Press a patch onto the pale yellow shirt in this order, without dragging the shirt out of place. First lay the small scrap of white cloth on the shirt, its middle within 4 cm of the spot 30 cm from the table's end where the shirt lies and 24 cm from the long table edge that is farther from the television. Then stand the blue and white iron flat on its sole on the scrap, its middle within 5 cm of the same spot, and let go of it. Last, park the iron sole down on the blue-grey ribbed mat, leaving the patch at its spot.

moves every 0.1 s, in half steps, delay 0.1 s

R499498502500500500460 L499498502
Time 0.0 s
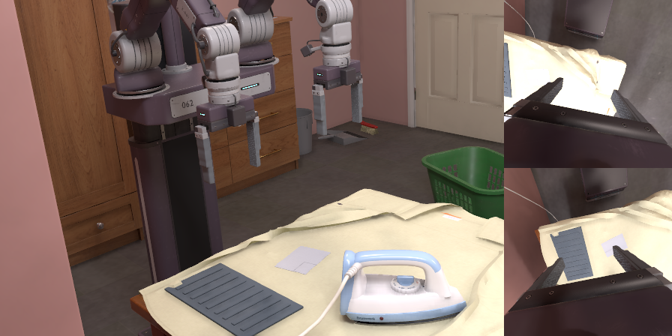C521 R480625569500600500577500564110e450526617 L542624629500600500577500564110e517522678

R514490507496498495460 L507488513
R536478512489492490460 L521472529
R557466516482488486460 L537456546
R570460521480486483462 L544446557
R578456523480484478500 L547440561
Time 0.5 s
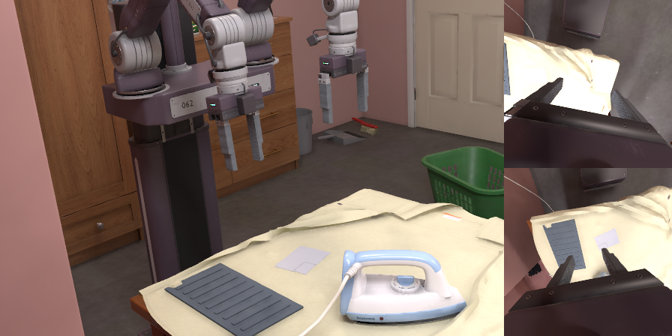C521 R489620571508599491573500569047e450522621 L548617636500600500577500564110e518519682

R579456521480484478500 L547440561
R577456520481484476500 L546442558
R576456522481484476500 L546442558
R570458521483486477500 L546440558
R562462519486486479500 L547440561
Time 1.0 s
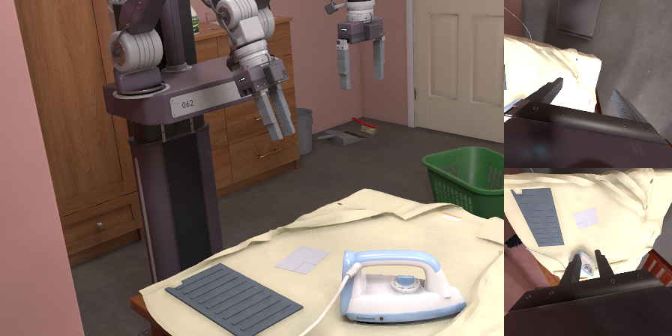C521 R510609577530592476562501579032e451514632 L561601651500600499577501564110e519512694

R543474513491490486500 L544446555
R518488505497496494500 L537452546
L524468531
L509486514
hold
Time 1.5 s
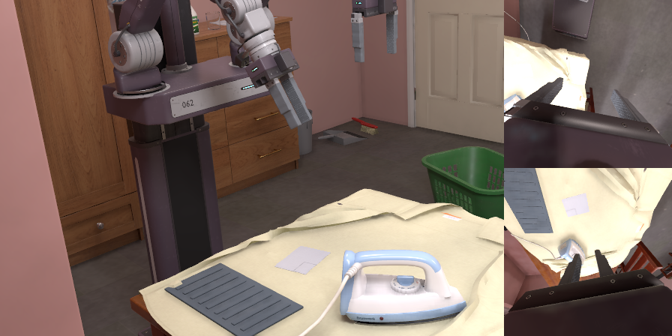C521 R518604579538588473557500582032e451513635 L571590663500600500577501564110e521509702

L497498501
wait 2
R498498504
R496498503 L496498503
R496498503
hold
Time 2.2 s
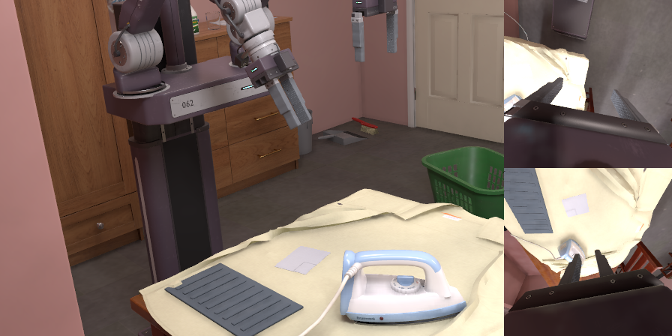C521 R517604579538588473557500582032e451513635 L570590663500600500577500564110e521509702

hold
hold
R499500502 L497500501
R497506501e500510500 L497508501e500510500
R497516501e500520500 L497516501e500520500
R497526501e500530500 L497526501e500530500
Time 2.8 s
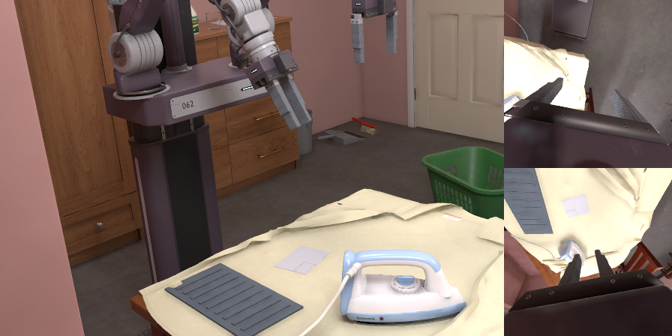C521 R517606579538588473557500582032e451513635 L570591663500600500577500564110e521510702

R499534502e500538500 L499534502e500538500
R499542502e501544498 L499542502e500544500
R497550501e504546497 L499548502e501544498
R497550501e505546496 L497550501e501542498
R497544501e501544498 L497546501e501542498
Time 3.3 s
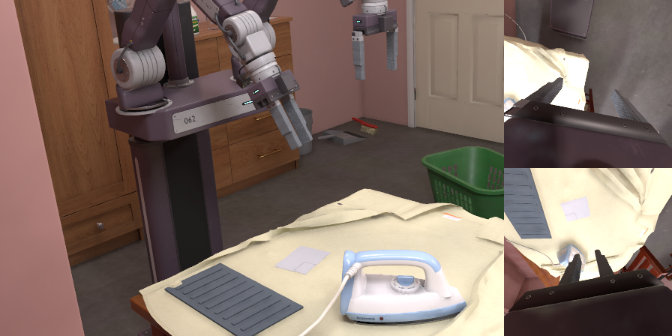C521 R517616579538588473557500582032e451523635 L570601663500600500577500564110e521520702

R499542502e501544498 L497544501e501542498
R499538502e500542500 L497538501e500542500
R497540501e500542500 L497538501e500542500
R497540501e501542498 L499540502e500542500
R497540501e501542498 L499540502e500542500
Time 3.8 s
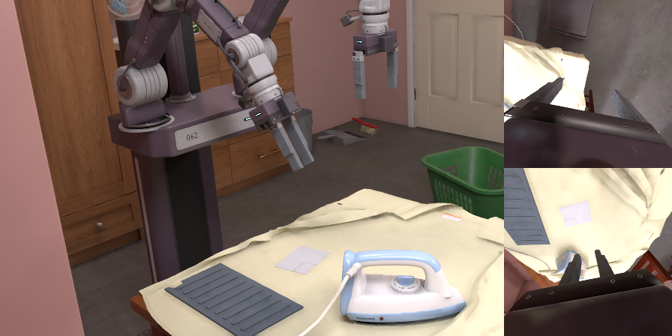C521 R517628579538588473557500582032e451535635 L570613663500600500577500564110e521531701

R499538502e500542500 L497538501e500542500
R499540502e500542500 L497540501e500542500
R497538501e500542500 L497538501e500542500
R497540501e501542498 L499540502e500542500
R497538501e501542498 L499538502e500542500
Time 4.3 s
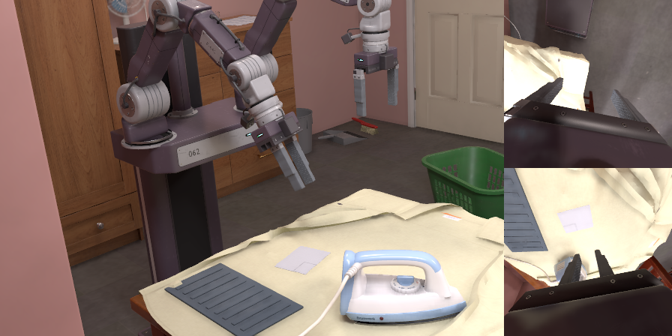C521 R517640579538588473557500582032e451546635 L570625663500600500577500564110e521542701

R499540502e501542498 L499540502e500542500
R499538502e500542500 L497538501e500542500
R499540502e500542500 L497540501e500542500
R498538499e500542500 L497538501e500542500
R497542501e501544498 L499542502e500542500
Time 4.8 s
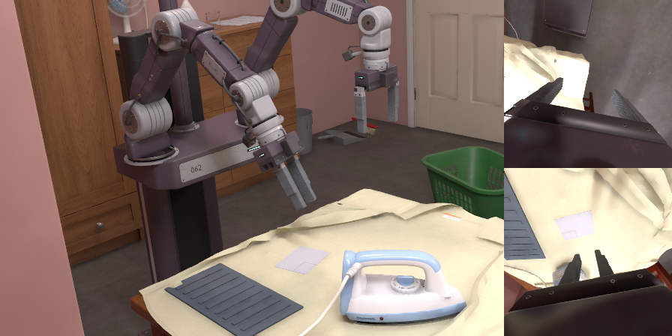C521 R517651579538588473557500582032e451557635 L570636663500600500577500564110e521553702

R497540501e500542500 L499540502e500542500
R499538502e500542500 L497538501e500542500
R499538502e500542500 L497538501e500542500
R499540502e501542498 L497540501e500542500
R498540499e501542498 L499538502e501542498
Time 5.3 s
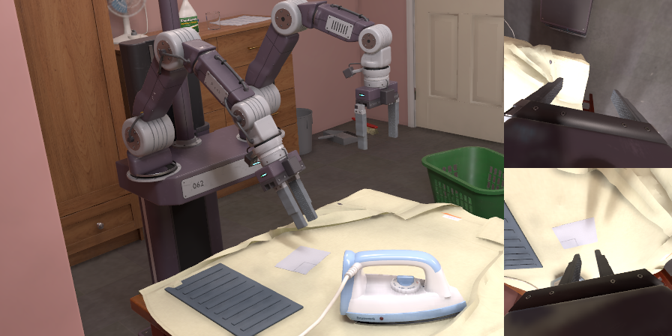C521 R517661579538588473557500582032e451568635 L570646663500600500577500564110e521565702

R498534499e500540500 L500534500e500542500
R499526502e496536503 L499526502e500540500
R499516502e496524503 L497516501e499526502
L497506501e500512500
hold
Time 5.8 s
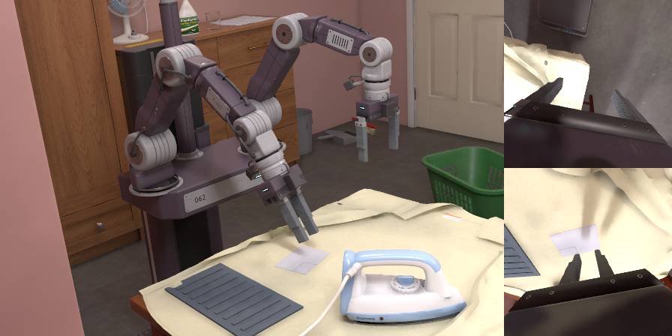C521 R517670579538588473557500582032e451578636 L570655663500600500577500564110e521574702

hold
R499524502
R499546502
R500546500
R500534500
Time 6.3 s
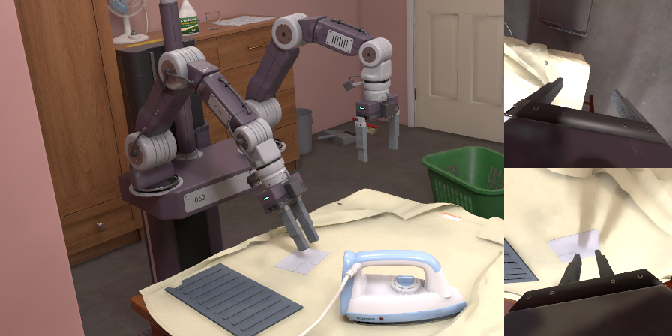C521 R517676579538588473557500582032e452580634 L570655663500600500577500564110e521575702

R499524502
R499516502
hold
hold
hold
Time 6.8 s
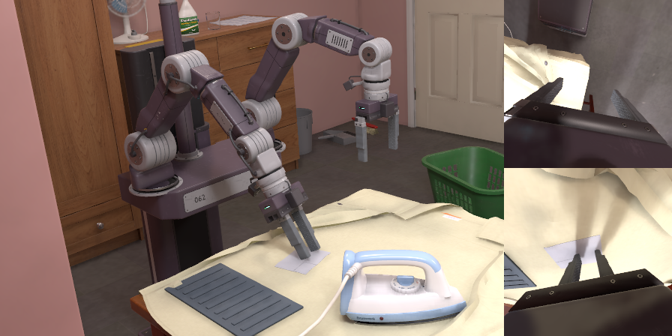C521 R518680579539588473557500582032e454582632 L570655663500600500577500564110e521575702

hold
R497504501502500501490
R499504502502500501490
R499502502500500500490
R499502502500500500490
hold
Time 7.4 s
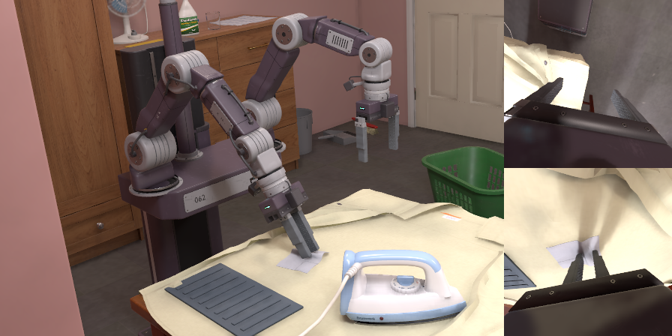C521 R518680579539588473557500582023e454582632 L570655663500600500577500564110e521575702

hold
hold
hold
hold
R497504501500500500495
hold
